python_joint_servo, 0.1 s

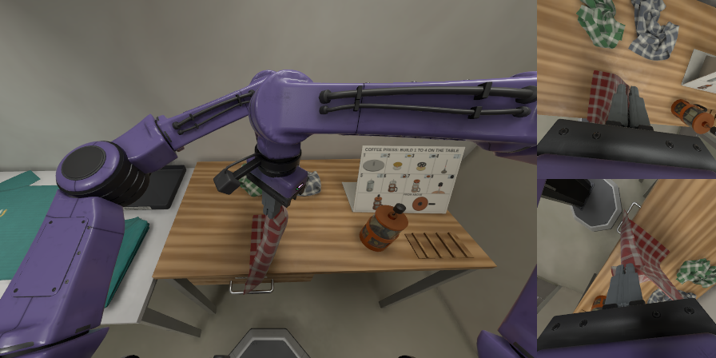R joints 144 23 73 108 -11 -97 147, 349 -7 1238, 0 5 -100, 68 73 4, 2. L joints 110 10 89 67 -50 -105 -86, 595 -22 1204, 26 -10 -96, 4 -99 12, 6. Torso joints 825. Base. Head 0 45. Camera 132 0 1545, 71 0 -71, 0 -100 0
right.servo_j([2.509, 0.406, 1.275, 1.891, -0.193, -1.697, 2.566])
right.gripper.move(0.002)
left.servo_j([1.913, 0.166, 1.558, 1.162, -0.873, -1.827, -1.502])
left.gripper.move(0.006)
torso.move(0.825)
base.move(0.000, 0.000, 0.000)
head.move(0.001, 0.787)

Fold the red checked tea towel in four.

right.servo_j([2.509, 0.405, 1.275, 1.890, -0.191, -1.699, 2.566])
right.gripper.move(0.001)
left.servo_j([1.913, 0.165, 1.558, 1.161, -0.874, -1.827, -1.502])
left.gripper.move(0.000)
head.move(0.003, 0.786)
